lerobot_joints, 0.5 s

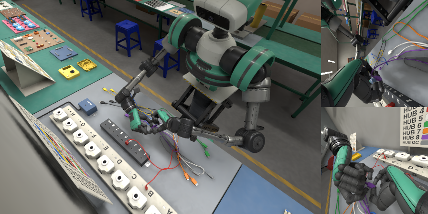R joints 35 23 -35 90 89 -68 4, 438 36 95, -56 60 -57, 73 69 1, 2, tips 17 33 108, 19 55 111, 7 45 63, -10 42 56, -22 42 51. L joints 27 33 -27 114 84 -75 -107, 437 31 116, 54 -48 -69, 67 74 1, 14, tips 17 -27 107, 17 -67 108, 6 -43 74, -10 -40 66, -21 -39 59. Torso joints 274. Base. Camera 748 404 796, -46 -49 -74, -77 64 6
{"right_j1.pos": 35.2, "right_j2.pos": 23.2, "right_j3.pos": -35.1, "right_j4.pos": 90.3, "right_j5.pos": 89.4, "right_j6.pos": -68.4, "right_j7.pos": 4.4, "right_grip.pos": 3, "right_thumb_x.pos": 16.7, "right_thumb_y.pos": 32.8, "right_thumb_z.pos": 107.6, "right_index_x.pos": 18.9, "right_index_y.pos": 55.1, "right_index_z.pos": 110.8, "right_middle_x.pos": 6.7, "right_middle_y.pos": 45.3, "right_middle_z.pos": 63.1, "right_ring_x.pos": -10.4, "right_ring_y.pos": 42.3, "right_ring_z.pos": 56.4, "right_little_x.pos": -22.0, "right_little_y.pos": 41.8, "right_little_z.pos": 51.3, "left_j1.pos": 27.3, "left_j2.pos": 33.2, "left_j3.pos": -27.0, "left_j4.pos": 113.5, "left_j5.pos": 84.2, "left_j6.pos": -74.9, "left_j7.pos": -107.1, "left_grip.pos": 14, "left_thumb_x.pos": 17.1, "left_thumb_y.pos": -26.7, "left_thumb_z.pos": 106.7, "left_index_x.pos": 17.2, "left_index_y.pos": -67.3, "left_index_z.pos": 107.6, "left_middle_x.pos": 6.2, "left_middle_y.pos": -43.2, "left_middle_z.pos": 74.4, "left_ring_x.pos": -9.9, "left_ring_y.pos": -40.2, "left_ring_z.pos": 66.2, "left_little_x.pos": -21.4, "left_little_y.pos": -38.7, "left_little_z.pos": 59.2, "t1.pos": 273.9, "forward.pos": 0.0, "left.pos": 0.0, "turn_left.pos": 0.0}

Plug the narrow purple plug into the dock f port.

{"right_j1.pos": 35.2, "right_j2.pos": 23.2, "right_j3.pos": -35.2, "right_j4.pos": 90.3, "right_j5.pos": 89.4, "right_j6.pos": -68.3, "right_j7.pos": 4.4, "right_grip.pos": 0, "right_thumb_x.pos": 19.4, "right_thumb_y.pos": 51.6, "right_thumb_z.pos": 95.5, "right_index_x.pos": 23.9, "right_index_y.pos": 33.1, "right_index_z.pos": 92.8, "right_middle_x.pos": 6.7, "right_middle_y.pos": 44.5, "right_middle_z.pos": 63.7, "right_ring_x.pos": -10.4, "right_ring_y.pos": 43.3, "right_ring_z.pos": 55.4, "right_little_x.pos": -21.3, "right_little_y.pos": 40.9, "right_little_z.pos": 51.9, "left_j1.pos": 26.3, "left_j2.pos": 33.1, "left_j3.pos": -27.4, "left_j4.pos": 113.1, "left_j5.pos": 83.3, "left_j6.pos": -73.8, "left_j7.pos": -107.9, "left_grip.pos": 14, "left_thumb_x.pos": 16.7, "left_thumb_y.pos": -26.5, "left_thumb_z.pos": 106.0, "left_index_x.pos": 17.2, "left_index_y.pos": -67.3, "left_index_z.pos": 107.4, "left_middle_x.pos": 6.2, "left_middle_y.pos": -43.1, "left_middle_z.pos": 74.4, "left_ring_x.pos": -9.9, "left_ring_y.pos": -40.2, "left_ring_z.pos": 66.4, "left_little_x.pos": -21.0, "left_little_y.pos": -38.7, "left_little_z.pos": 58.9, "t1.pos": 273.9, "forward.pos": 0.0, "left.pos": 0.0, "turn_left.pos": 0.0}
